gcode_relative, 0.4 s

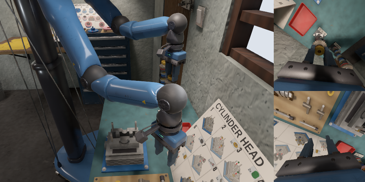R 460 -539 122, 0 0 -100, -61 80 0, 43. L 528 -212 232, 0 0 -100, -55 84 0, 31. Base. Camera 376 -882 589, -1 84 -54, 100 -1 -2

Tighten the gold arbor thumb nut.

T2 G91 G1 X-0.7 Y-1.1 Z-0.1 A0.0 B0.0 C-44.6 S27.7
